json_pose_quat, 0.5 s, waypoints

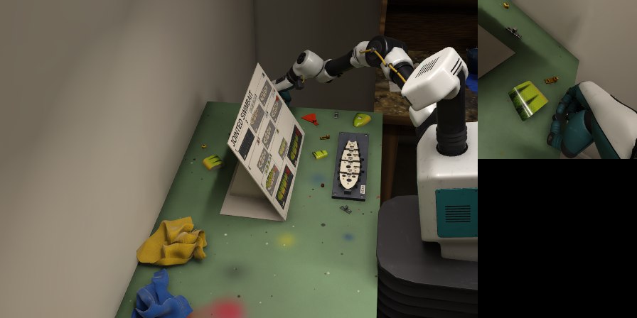R 568 -605 -4, 6 0 -100, 100 1 6, 4, tips 18 32 106, 19 59 108, 6 43 74, -10 40 66, -21 39 60. Base. Camera 254 1165 1226, 20 -75 -63, -98 -21 -5
{"arm": {"position": [0.568, -0.605, -0.004], "rotation": [0.020, 0.702, 0.712, 0.022], "gripper": 0.004, "thumb": [0.018, 0.032, 0.106], "index": [0.019, 0.059, 0.108], "middle": [0.006, 0.043, 0.074], "ring": [-0.010, 0.040, 0.066], "little": [-0.021, 0.039, 0.060]}, "base": [0.000, 0.000, 0.000]}

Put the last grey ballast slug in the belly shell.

{"arm": {"position": [0.568, -0.605, -0.003], "rotation": [0.019, 0.702, 0.711, 0.026], "gripper": 0.001, "thumb": [0.017, 0.033, 0.105], "index": [0.019, 0.056, 0.106], "middle": [0.006, 0.043, 0.071], "ring": [-0.010, 0.040, 0.063], "little": [-0.021, 0.039, 0.058]}}
